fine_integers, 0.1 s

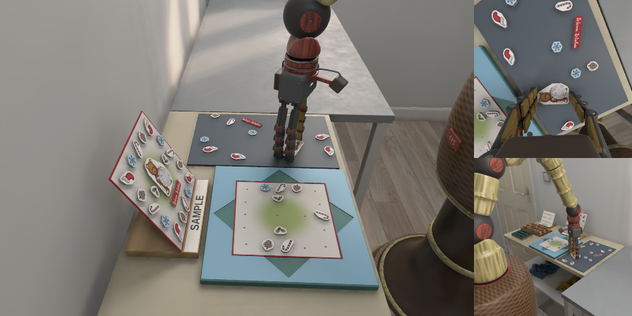R 582 60 26, 0 1 -100, -42 -91 -1, 70. Camera 655 709 495, 6 -78 -63, -100 -8 0
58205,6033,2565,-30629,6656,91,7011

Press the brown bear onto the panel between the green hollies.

58288,6099,3872,-30627,6726,110,6523
